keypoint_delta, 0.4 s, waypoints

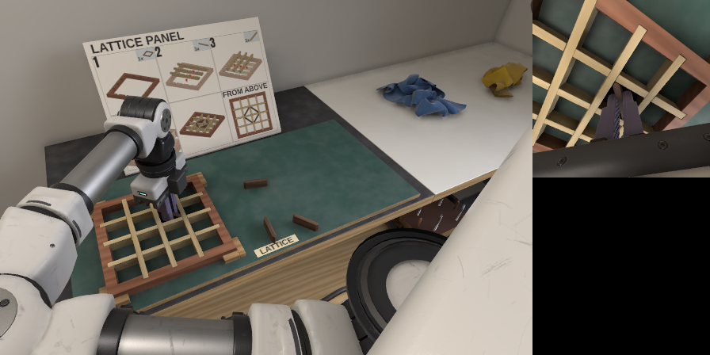R -186 535 484, 1 100 0, 31 0 95, 7. Camera 567, 1 67 74, 100 -2 0

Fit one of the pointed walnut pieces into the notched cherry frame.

R500503500495500486505500514
